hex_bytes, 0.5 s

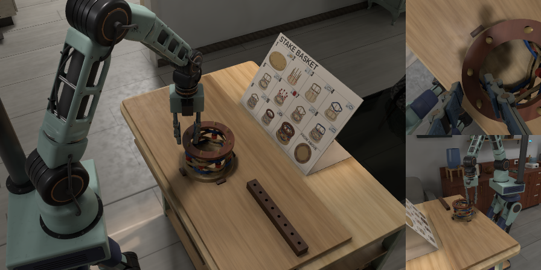R -45 902 909, -1 100 0, 100 1 8, 38. Base. Camera 1874, 0 70 71, 100 0 0

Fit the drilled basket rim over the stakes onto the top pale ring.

7DD7CD607800800800B9E800800800
